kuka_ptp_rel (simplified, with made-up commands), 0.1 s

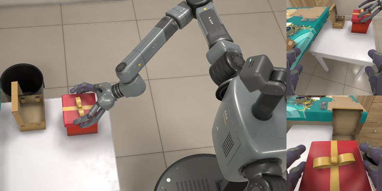R joints 115 92 -134 131 -160 43 -20, 609 -333 159, 84 -3 -54, 0 -100 6, 124, tips 22 -76 177, 22 68 177, -22 77 175, -22 -77 175. L joints 28 44 -17 110 88 -74 45, 682 147 260, 28 -76 -59, -96 -25 -13, 151, tips 22 88 176, 22 -88 176, -22 -88 176, -22 88 176. Torso joints 491. Camera 633 620 1725, -16 -52 -84, -98 16 9

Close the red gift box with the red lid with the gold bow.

R: PTP_REL {A1 -2.75, A2 0.78, A3 2.83, A4 0.05, A5 0.35, A6 -0.55, A7 -0.71}
R: GRIP(123.3)
L: PTP_REL {A1 0.20, A2 0.01, A3 0.01, A4 0.05, A5 0.04, A6 -0.13, A7 0.18}
SET_torso({t1 -2.0})
